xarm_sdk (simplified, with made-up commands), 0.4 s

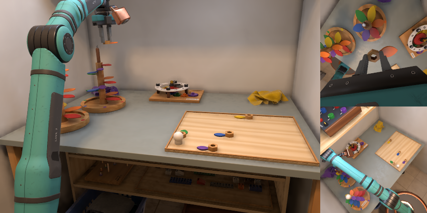R 827 53 372, 0 -1 -100, 86 -52 1, 32. Base. Camera -456 -512 456, 93 22 -31, 21 -98 -4
arm.set_servo_cartesian([827.2, 53.0, 372.5, 179.7, 0.7, 58.9])
arm.set_gripper_position(244)
base.move(0.0, 0.0, 0.0)

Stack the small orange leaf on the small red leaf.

arm.set_servo_cartesian([853.4, 108.8, 379.4, 179.9, 0.2, 57.8])
arm.set_gripper_position(231)
base.move(-0.1, -0.1, 0.0)
